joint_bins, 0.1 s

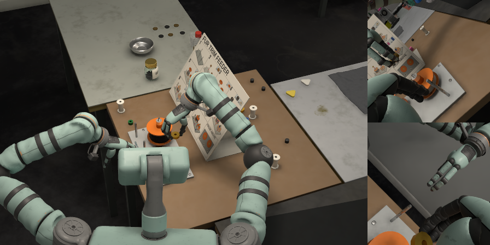R joints 114 41 -45 67 155 -121 -10, 605 -29 157, 0 0 -100, -36 93 0, 21, tips 13 21 104, 18 55 105, 3 55 105. L joints 106 86 -50 124 131 -79 27, 500 141 132, 0 0 -100, -45 89 0, 81, tips 13 11 103, 18 -89 104, 4 -89 106. Torso joints 43. Base. Camera -699 -111 1428, 73 3 -68, 4 -100 0

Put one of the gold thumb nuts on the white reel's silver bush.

123 127 129 131 123 131 125 21 128 128 128 128 128 128 128 128 128 128 128 128 128 128 128 128 255 128 128 128 128 128 128 128 128 128 128 128 128 128
